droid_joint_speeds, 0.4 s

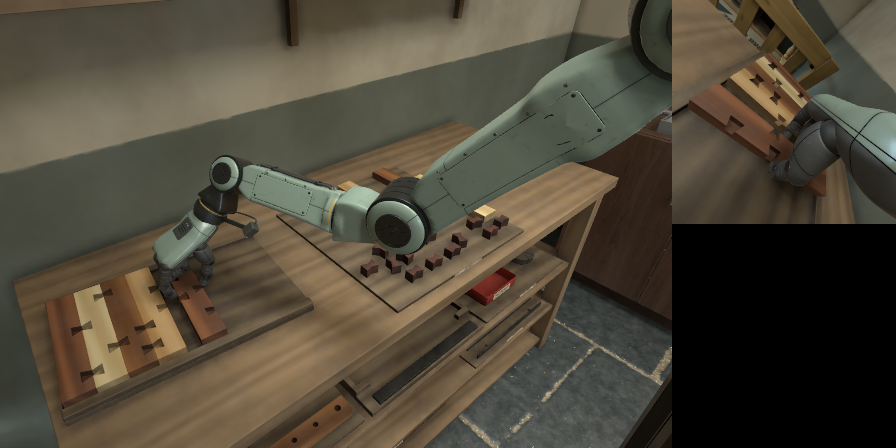R joints -14 35 59 32 -70 -69, 717 268 42, 15 -1 -99, 24 97 2, 27, tips 20 25 149, 20 87 150, 8 54 76, -13 51 67. Torso joints 675. Base. Camera 38 557 649, 56 -61 -56, -74 -67 0

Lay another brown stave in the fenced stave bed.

[0.01, 0.06, -0.15, 0.04, 0.01, -0.02, 0.90, -0.001, -0.010, 0.005, -0.002, 0.009, 0.005, 0.000, 0.000, 0.000, 0.000, 0.000, 0.000, 0.000, 0.000, 0.000, 0.000]
